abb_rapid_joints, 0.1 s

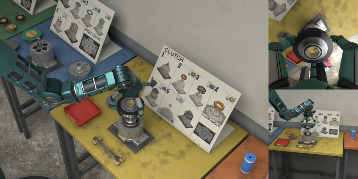R joints 2 28 82 34 -88 126, 570 44 1009, 0 0 -100, -54 -84 0, 106, tips 0 -61 153, 52 30 153, -54 31 153. Torso joints 830. Camera 443 -976 2177, 10 69 -72, 99 -14 0
MoveAbsJ [2.0,28.4,82.2,33.6,-87.8,126.0], vmax, fine, tool0;
g_MoveTo 106.0;
Set_thumb [0.0,-61.4,152.9];
Set_index [52.3,30.2,152.6];
Set_middle [-53.7,31.0,152.6];
Set_torso [829.8];

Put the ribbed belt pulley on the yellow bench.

MoveAbsJ [5.9,29.4,81.2,35.2,-89.8,123.0], vmax, fine, tool0;
g_MoveTo 91.0;
Set_thumb [0.0,-34.0,150.2];
Set_index [13.3,10.2,144.6];
Set_middle [-13.7,11.0,144.6];
